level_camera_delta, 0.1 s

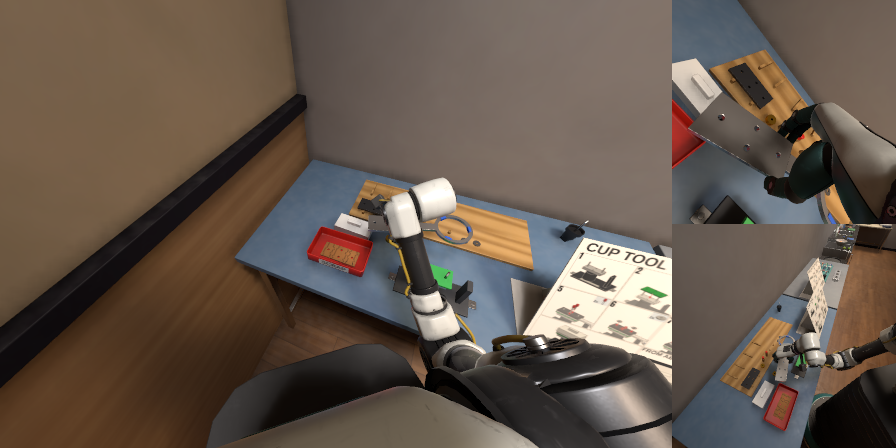R 199 510 425, 8 100 -1, 12 0 99, 50, tips 15 13 124, 24 78 125, 6 78 126, -10 42 56, -22 42 51. Base. Head -15 50. Camera 663, 0 77 64, 100 0 0

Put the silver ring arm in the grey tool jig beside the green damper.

R500500501500500500485t502530493i499485497m499485496r500500500l500500500 B488508469
